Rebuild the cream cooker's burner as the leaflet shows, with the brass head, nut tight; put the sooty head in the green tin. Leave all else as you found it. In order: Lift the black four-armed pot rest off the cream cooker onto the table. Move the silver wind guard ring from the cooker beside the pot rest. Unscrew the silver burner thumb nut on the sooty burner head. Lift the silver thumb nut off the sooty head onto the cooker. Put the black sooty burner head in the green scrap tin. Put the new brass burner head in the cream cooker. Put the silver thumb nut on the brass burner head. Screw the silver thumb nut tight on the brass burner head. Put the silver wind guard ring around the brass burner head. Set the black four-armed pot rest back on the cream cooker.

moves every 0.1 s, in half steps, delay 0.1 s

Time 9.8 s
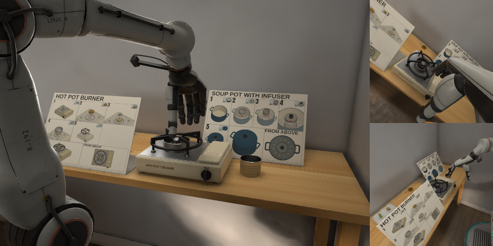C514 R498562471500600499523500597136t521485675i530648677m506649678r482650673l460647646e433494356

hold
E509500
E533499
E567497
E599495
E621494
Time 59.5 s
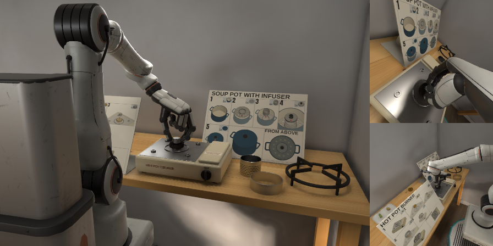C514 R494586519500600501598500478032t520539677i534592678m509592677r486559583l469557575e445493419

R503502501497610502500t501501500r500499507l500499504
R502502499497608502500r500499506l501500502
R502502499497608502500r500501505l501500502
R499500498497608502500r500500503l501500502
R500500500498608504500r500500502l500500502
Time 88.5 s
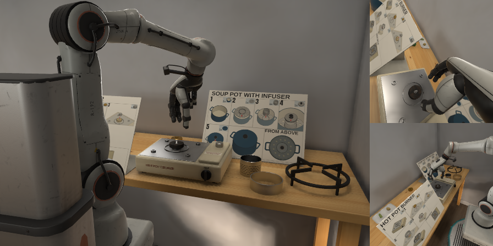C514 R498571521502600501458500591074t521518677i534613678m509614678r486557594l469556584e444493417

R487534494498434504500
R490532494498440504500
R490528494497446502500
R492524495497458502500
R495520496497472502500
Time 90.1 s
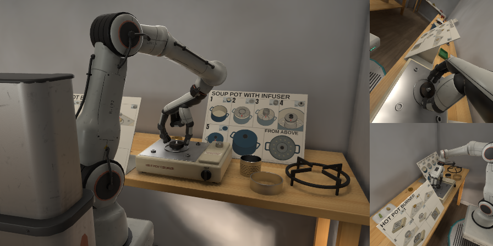C514 R494590518500600500411500546058t521526677i534605678m509606678r486557594l469556584e460496435

Rt500498500i500493500m500494500
Rt500502499i499497499m500499499
Rt501510498i499497498m500498498r500500497l501500498
Rt501518497i498494498m500495498r500500496l501501496
Rt501518497i499492498m499493498r500500496
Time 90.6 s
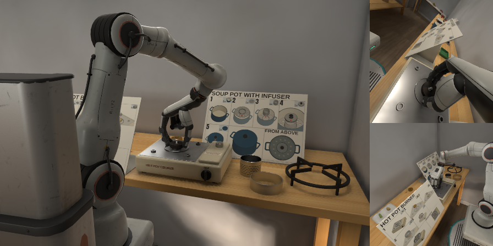C514 R494591518500600500411500546047t521530677i534597678m509599678r486557593l470556584e461496435

Rt501518497i499490498m499491498r500500496l501501496
Ri499489498r500500496l501501497
Rm500491497r500501496l501501497
R500492500r500501496l500501497
R500478500
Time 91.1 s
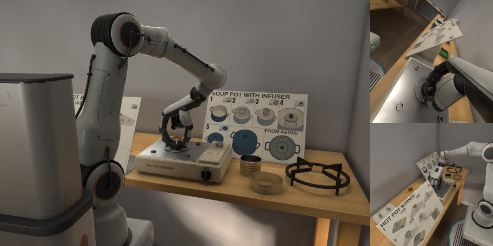C514 R494591518500600500411500546045t521531677i534597678m509598678r486558586l470557577e460496435

R500462500t501518496r499501496l500501497
R497454502
R483456510500498500500r500501497l500501497
R461464528
R439472546501496502500i498491498r500502498
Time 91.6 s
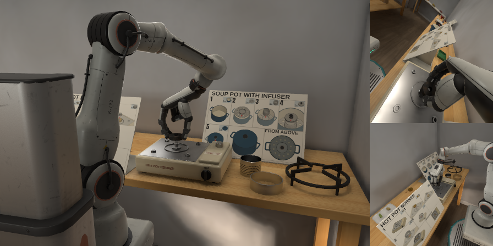C514 R492582520500600500411500546045t521531677i534596678m509598678r486559581l469559573e459495433

R424480556502496503500
R417488560502496503500
R414494562502496503500
R412502563503496505500
R413508561504494507500
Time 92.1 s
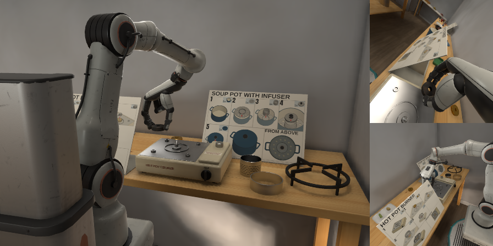C514 R473578535498600500409499542045t521531677i534596678m509598678r486560580l469559572e456496438

R416514559506494506500
R414516560506494506500
R414516560506492506500
R413516558506488506500
R413516558504488507500
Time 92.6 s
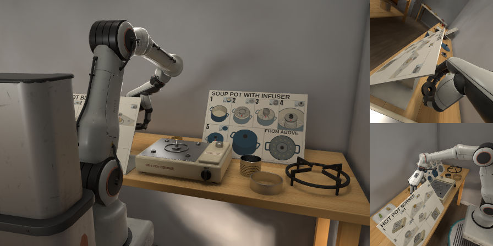C514 R449582552494600501407494536045t521531677i534596678m509598678r486560580l469559572e455499448

R413516558504490507500
R414520555506494506500
R413524554506498506500
R416530554506502506500
R418534553504508507500
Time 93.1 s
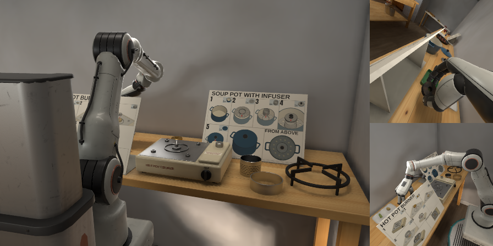C514 R425588569490600502405490528045t521531677i534596678m509598678r486560580l469559572e451506463

R422536548503512505500
R430534543505514504500
R444528535506512503500
R461522525505510501500
R478516513504506502500
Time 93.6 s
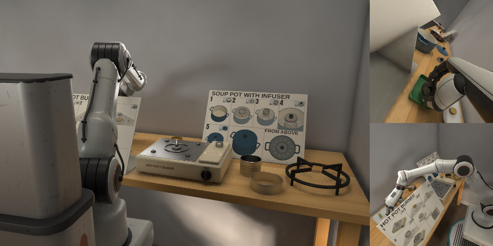C514 R405597582488599504408487537045t521531677i534596678m509598678r486560580l469559572e445512472

R493506504
hold
hold
hold
hold
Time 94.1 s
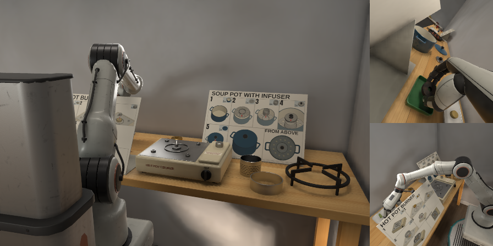C514 R402599584487599505409486539045t521531677i534596678m509598678r486560580l469559572e444512473

hold
hold
R503496498
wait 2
R501496497
hold
R501498497
R497510499
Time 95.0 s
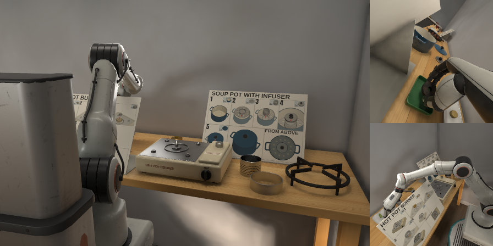C514 R402599584487599505409486539045t521531677i534596678m509598678r486560580l469559572e444512473

R494522501
R497528502
R500526500
R501514497
R501502497
